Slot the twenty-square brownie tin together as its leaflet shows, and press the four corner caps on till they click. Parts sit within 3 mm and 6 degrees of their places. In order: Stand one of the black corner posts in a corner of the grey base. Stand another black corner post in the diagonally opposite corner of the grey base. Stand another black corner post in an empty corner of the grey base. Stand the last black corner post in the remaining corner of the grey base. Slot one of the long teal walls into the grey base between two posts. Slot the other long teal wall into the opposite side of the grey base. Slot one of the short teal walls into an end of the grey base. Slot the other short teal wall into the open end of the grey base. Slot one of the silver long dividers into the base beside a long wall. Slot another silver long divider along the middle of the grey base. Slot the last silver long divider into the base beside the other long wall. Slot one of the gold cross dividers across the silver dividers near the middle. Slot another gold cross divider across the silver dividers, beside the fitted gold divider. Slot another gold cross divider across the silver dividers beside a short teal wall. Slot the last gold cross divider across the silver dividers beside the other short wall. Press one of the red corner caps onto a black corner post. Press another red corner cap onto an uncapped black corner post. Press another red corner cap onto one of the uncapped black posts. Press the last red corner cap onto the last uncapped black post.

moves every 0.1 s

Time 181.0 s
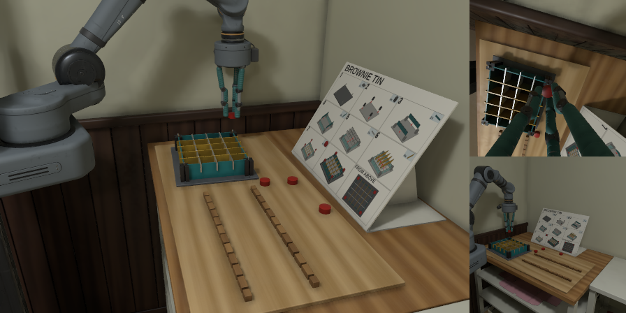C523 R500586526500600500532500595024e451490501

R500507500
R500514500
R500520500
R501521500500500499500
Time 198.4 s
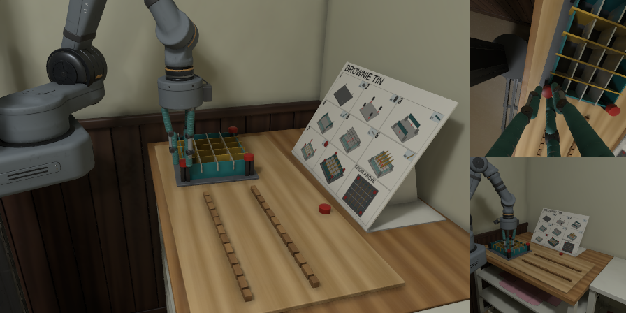C523 R470598468499600500533500595024e435478475

R500498500
hold
hold
R500498500500500500513
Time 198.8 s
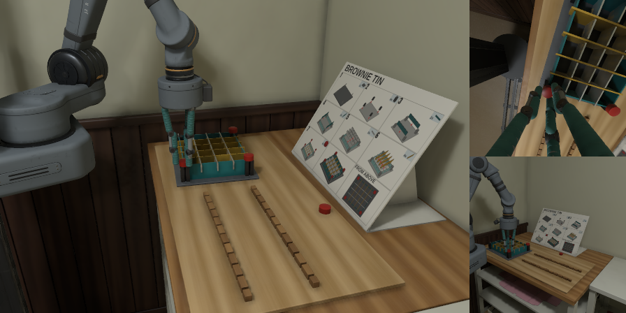C523 R470598468499600500533500595024e434478475

hold
hold
hold
R501499500
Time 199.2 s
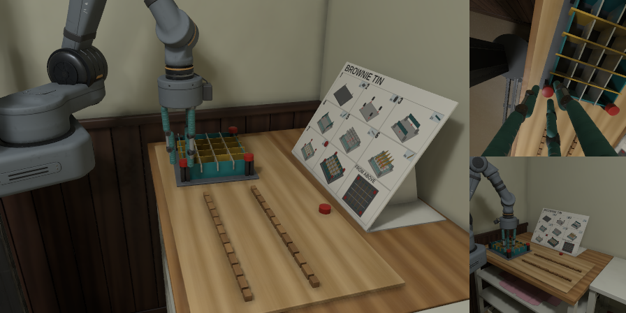C523 R470597468499600500533500595037e434477475

R501493500
R502487499
R511484495
R523484490500501501504
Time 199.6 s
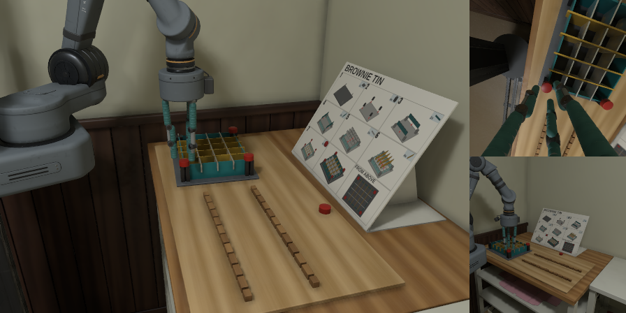C523 R472592467499600500533500595037e432476475

R537490484
R546497480500502500500
R550501478
R550501478500502499500
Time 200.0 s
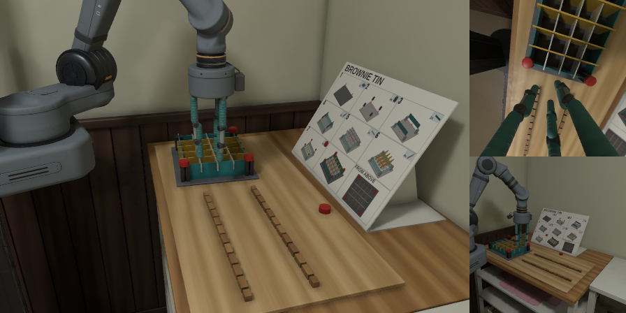C523 R491590459498600500535501594042e446480470

R550500478500502499500
R550500478500502499500
R550500478500502499500
R549500478501502499500
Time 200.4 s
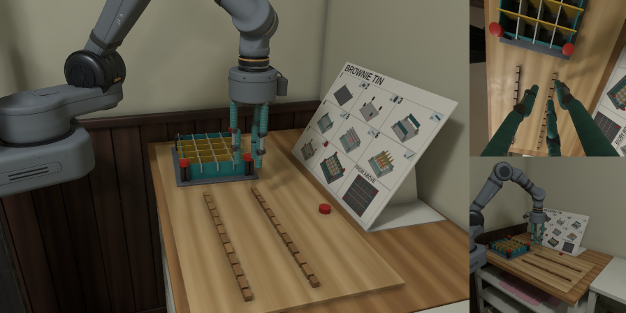C523 R512590449498600500538501593042e464487462

R550501478500502498500
R550501478500502498500
R550500478500502498500
R549501478500502498500
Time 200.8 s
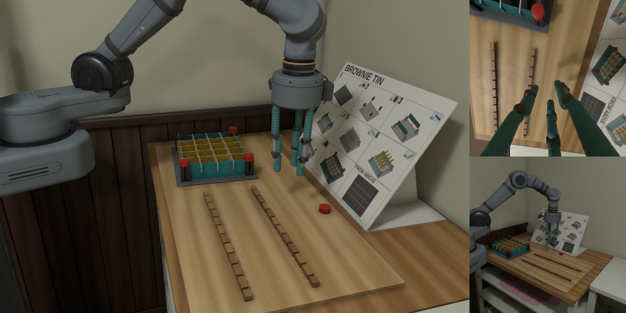C523 R534590440498600500541501591042e481496453

R544504481
R538509484500501499500
R524522490
R510533496501501498500
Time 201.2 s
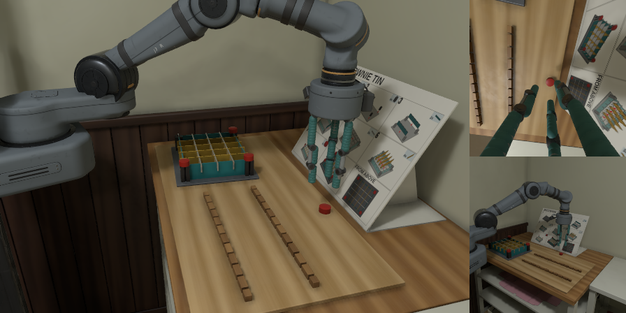C523 R549593433498600500542501591042e494509445

R503529500
R501519501
R500509500
R500503500
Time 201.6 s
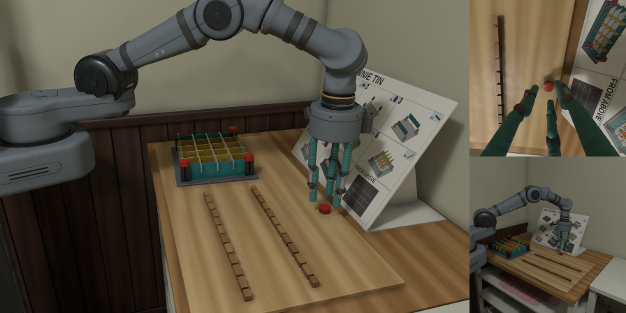C523 R550604432499600501543500590042e496512445

hold
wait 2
R500500500
hold
hold
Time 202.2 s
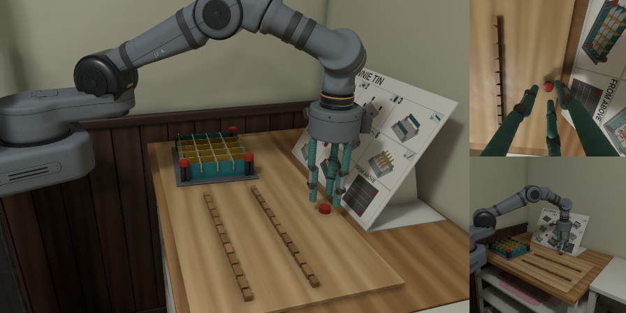C523 R550604433500600501543500590042e495512445

R500505501
R501511502
R500514502
R500513501499500500476
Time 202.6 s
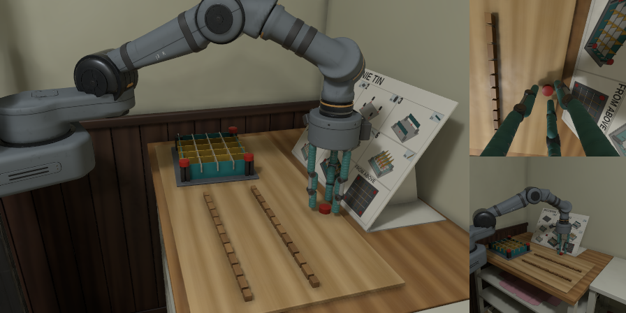C523 R550608433499600500543500590042e496514445

R500508500
R500503500
hold
hold
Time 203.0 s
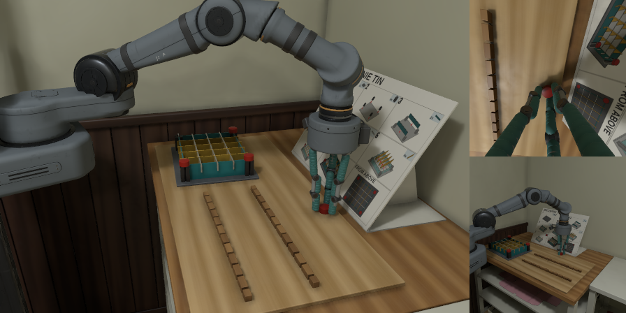C523 R550610433500600500543500590025e496515446

hold
R500494500500500500490
R500487500500500500490
R500476500
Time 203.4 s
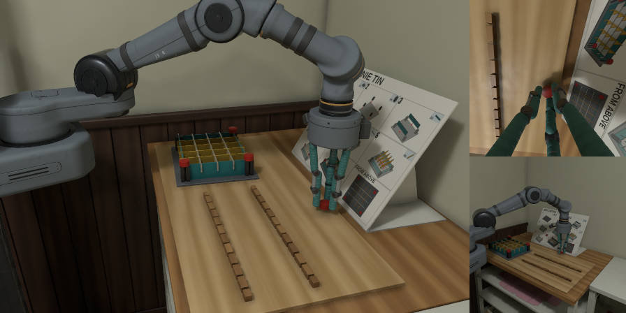C523 R550606433500600500543500590024e496514446

R500465500
R500456500
R498454501
R490464509501500501500
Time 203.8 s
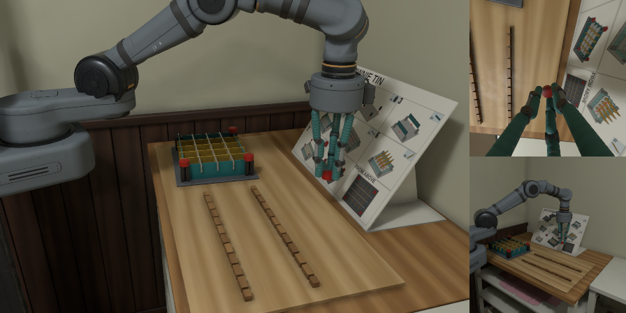C523 R550589433500600500543500590024e493506446

R481478518501499501500
R471490528
R463497534499499501500e469478531
R460499536499498501500e467480532
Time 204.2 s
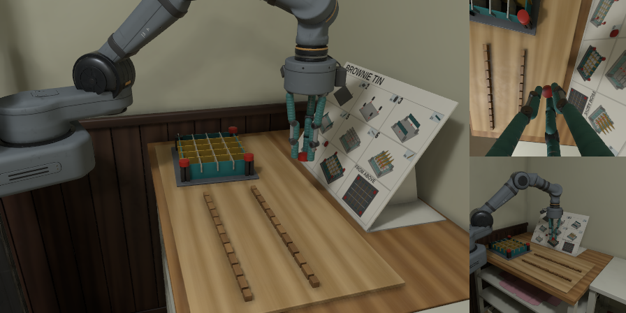C523 R539583444500600500541499591024e482496455

R460500537
R461500536500499501500
R461500536
R460500537500499501500
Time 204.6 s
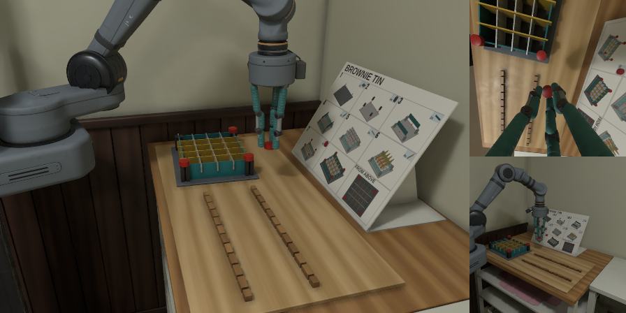C523 R521583460501600500540500592024e466487467

R460500537500498502500
R461500537
R461500536500499501500
R460500536500498501500
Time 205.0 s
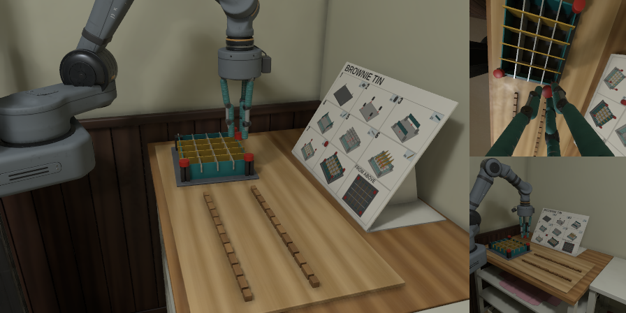C523 R502583478500600500537500593024e452482476

R461500536
R461500536500499501500
R461500536500499501500
R461500537
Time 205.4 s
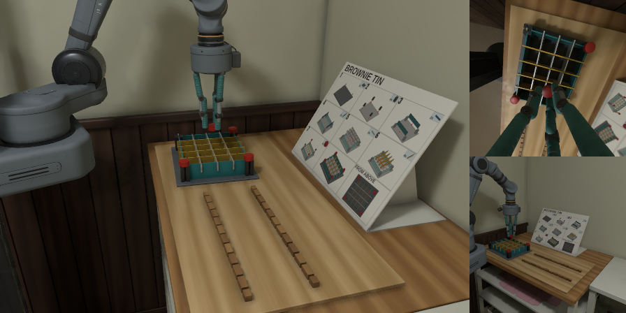C523 R487583492500600500536500593024e437478484

R461500537501498500500
R461500536
R462500535500498501500
R464500534
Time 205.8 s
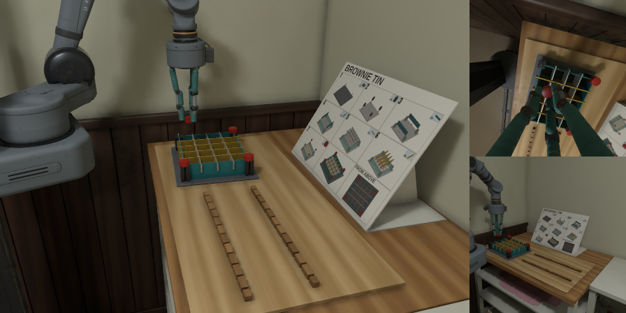C523 R468583510500600500533500594024e424477490

R468502530
R479506520501499500500
R490509509
R497507503
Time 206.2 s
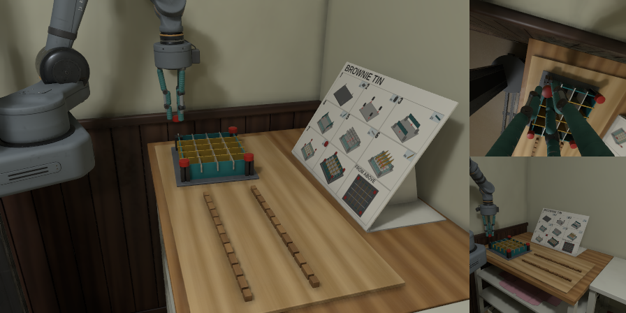C523 R460586518500600500532500595024e419477493

hold
hold
hold
hold
hold
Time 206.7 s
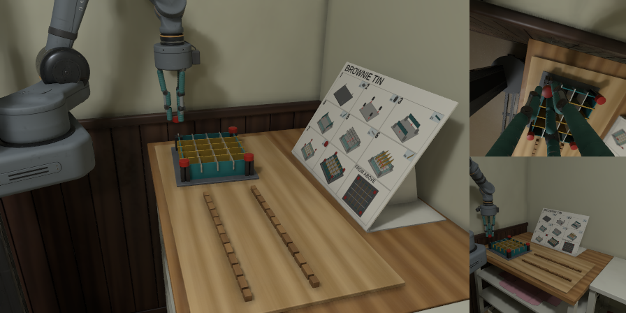C523 R460586518499600500532500595024e419477494

hold
R501507500
R501514500
R501519500
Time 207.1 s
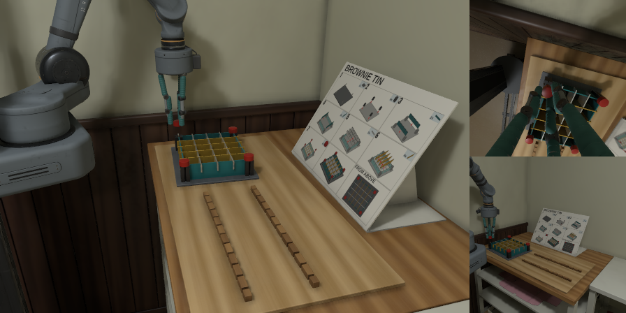C523 R460590518499600500532500595024e421478495

R500521500
R500518500
R500513500e503506505
R500510500
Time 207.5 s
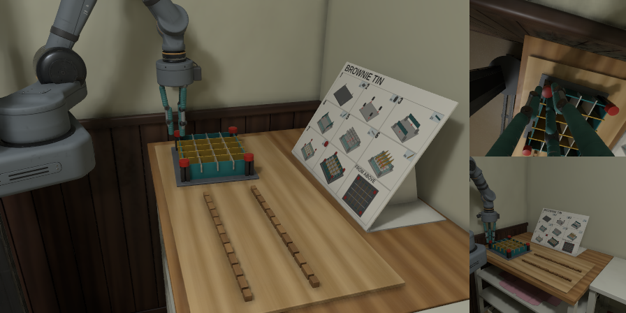C523 R460598518499600500532500595024e425480498

R500508500
R501507500
hold
hold
R501503500
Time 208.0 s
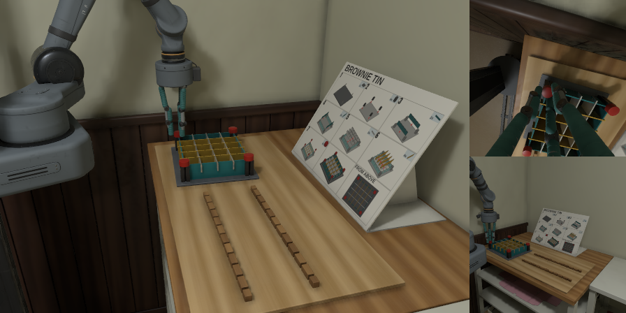C523 R460598518500600500532500595024e425481498

R501499500
R501498500
hold
hold
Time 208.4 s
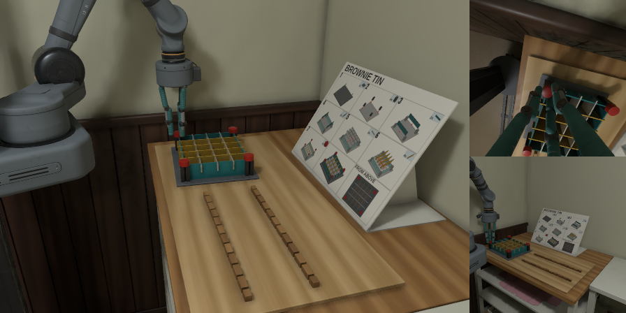C523 R460598518499600500532500595024e425481498

R501498500500500500513
hold
hold
hold
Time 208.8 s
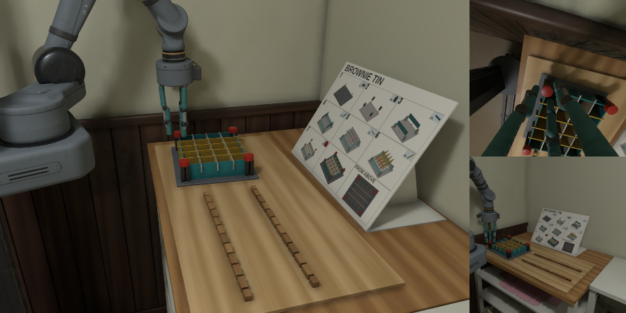C523 R460597518500600500532500595037e425481498

hold
hold
R499497500
R500492500
R501483499
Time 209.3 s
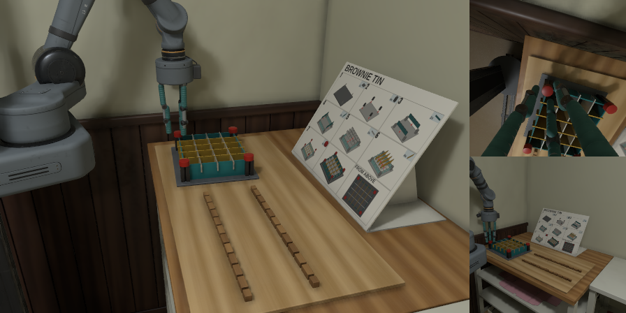C523 R460595518500600500532500595038e424480497

R503473497
R506465494500500500540
R510460491500500500540
R513460489499500501540
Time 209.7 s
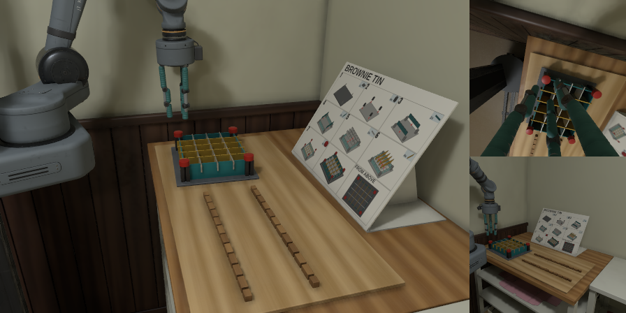C523 R463581515500600501533499595042e418476491

R513463489499500501538
R510472492
R506481495
R503490497
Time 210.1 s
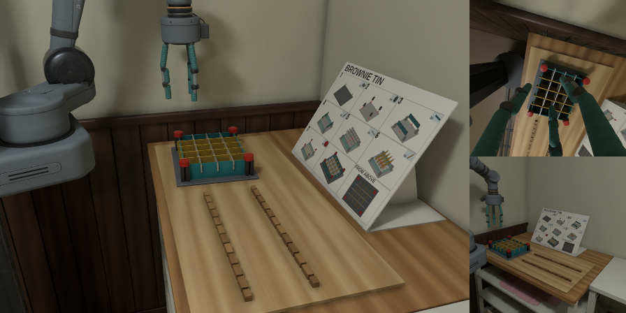C523 R467568512500600500533500595076e417475488

hold
hold
hold
hold
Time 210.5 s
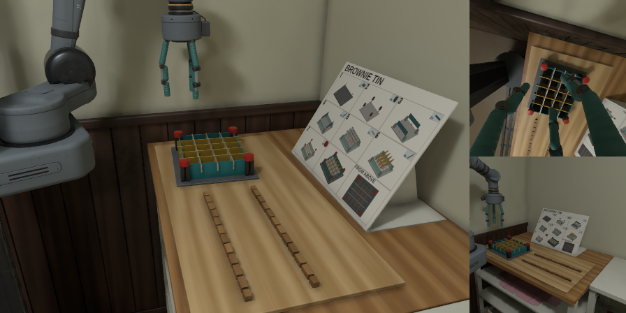C523 R467567511500600500533500595080e417475487

hold
hold
hold
hold
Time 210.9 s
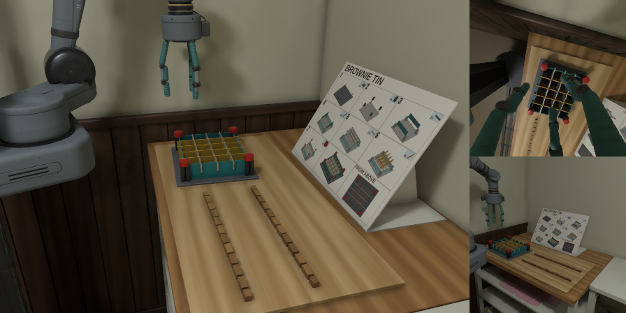C523 R467567511500600500533500595080e417475487

hold
hold
hold
hold
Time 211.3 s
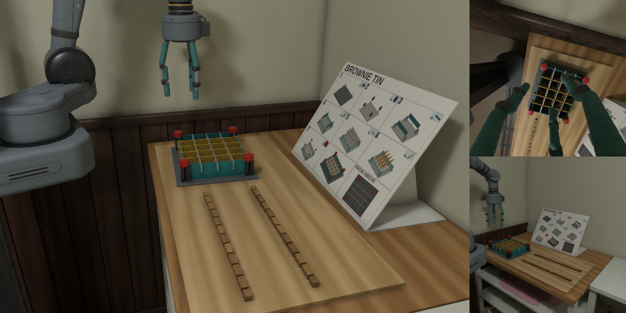C523 R467567511500600500533500595080e417475487

done
